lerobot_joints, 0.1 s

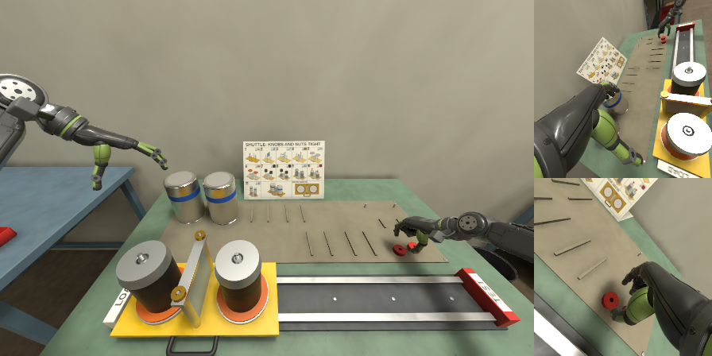R joints 90 74 -116 75 116 -30 -29, 513 -499 68, 1 0 -100, 96 27 1, 35, tips 15 12 124, 15 81 125, 6 44 75, -10 40 66, -21 39 60. L joints 86 59 -49 76 109 -99 -21, 480 334 369, -19 -15 -97, -64 77 1, 96, tips 15 24 116, 21 -118 116, 4 -119 118, -13 -119 114, -28 -116 94. Torso joints 400. Base. Head 0 34. Camera 111 1 621, 82 0 -57, 0 -100 0
{"right_j1.pos": 90.3, "right_j2.pos": 73.9, "right_j3.pos": -116.1, "right_j4.pos": 75.1, "right_j5.pos": 116.1, "right_j6.pos": -29.9, "right_j7.pos": -29.5, "right_grip.pos": 37, "right_thumb_x.pos": 15.1, "right_thumb_y.pos": 12.2, "right_thumb_z.pos": 124.4, "right_index_x.pos": 15.2, "right_index_y.pos": 81.2, "right_index_z.pos": 125.1, "right_middle_x.pos": 6.5, "right_middle_y.pos": 43.8, "right_middle_z.pos": 74.7, "right_ring_x.pos": -9.8, "right_ring_y.pos": 40.0, "right_ring_z.pos": 65.6, "right_little_x.pos": -21.2, "right_little_y.pos": 38.6, "right_little_z.pos": 59.6, "left_j1.pos": 85.8, "left_j2.pos": 58.8, "left_j3.pos": -49.2, "left_j4.pos": 75.6, "left_j5.pos": 108.6, "left_j6.pos": -99.4, "left_j7.pos": -21.0, "left_grip.pos": 100, "left_thumb_x.pos": 14.8, "left_thumb_y.pos": 24.2, "left_thumb_z.pos": 116.0, "left_index_x.pos": 21.3, "left_index_y.pos": -118.2, "left_index_z.pos": 116.4, "left_middle_x.pos": 3.7, "left_middle_y.pos": -118.8, "left_middle_z.pos": 117.7, "left_ring_x.pos": -12.7, "left_ring_y.pos": -118.9, "left_ring_z.pos": 114.4, "left_little_x.pos": -28.2, "left_little_y.pos": -115.7, "left_little_z.pos": 93.6, "t1.pos": 400.0, "forward.pos": 0.0, "left.pos": 0.0, "turn_left.pos": 0.0, "pan.pos": 0.1, "tilt.pos": 34.4}

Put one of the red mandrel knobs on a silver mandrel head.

{"right_j1.pos": 90.1, "right_j2.pos": 74.0, "right_j3.pos": -115.9, "right_j4.pos": 74.8, "right_j5.pos": 116.5, "right_j6.pos": -29.9, "right_j7.pos": -29.9, "right_grip.pos": 37, "right_thumb_x.pos": 15.1, "right_thumb_y.pos": 12.1, "right_thumb_z.pos": 124.4, "right_index_x.pos": 15.2, "right_index_y.pos": 81.4, "right_index_z.pos": 125.1, "right_middle_x.pos": 6.5, "right_middle_y.pos": 43.8, "right_middle_z.pos": 74.8, "right_ring_x.pos": -9.8, "right_ring_y.pos": 40.0, "right_ring_z.pos": 65.6, "right_little_x.pos": -21.0, "right_little_y.pos": 38.5, "right_little_z.pos": 59.6, "left_j1.pos": 85.9, "left_j2.pos": 58.7, "left_j3.pos": -49.2, "left_j4.pos": 75.9, "left_j5.pos": 108.6, "left_j6.pos": -99.3, "left_j7.pos": -20.7, "left_grip.pos": 100, "left_thumb_x.pos": 14.4, "left_thumb_y.pos": 23.6, "left_thumb_z.pos": 116.1, "left_index_x.pos": 21.4, "left_index_y.pos": -118.2, "left_index_z.pos": 116.4, "left_middle_x.pos": 4.1, "left_middle_y.pos": -119.6, "left_middle_z.pos": 117.1, "left_ring_x.pos": -12.7, "left_ring_y.pos": -118.9, "left_ring_z.pos": 114.4, "left_little_x.pos": -28.1, "left_little_y.pos": -115.8, "left_little_z.pos": 93.7, "t1.pos": 399.9, "forward.pos": 0.1, "left.pos": 0.4, "turn_left.pos": 0.0, "pan.pos": 0.2, "tilt.pos": 34.4}
